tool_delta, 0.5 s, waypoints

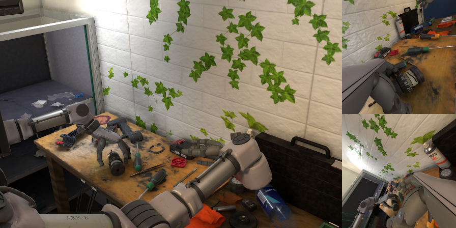R 41 538 909, -93 7 35, 35 28 89, 72, tips 15 4 124, 24 90 126, 5 90 125, -15 90 122, -37 90 108. L -237 737 1162, 7 96 -26, -98 3 -17, 74, tips 15 -4 124, 25 -94 126, 5 -92 125, -16 -107 122, -40 -102 103. Base. Camera 1462, -1 43 90, 100 3 0

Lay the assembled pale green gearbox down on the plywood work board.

R500500500500500500501t500501501i500500500m500500500r500500500l500501500 L503500490500500500496t500498501i500502500m500500500r500500500l500500500
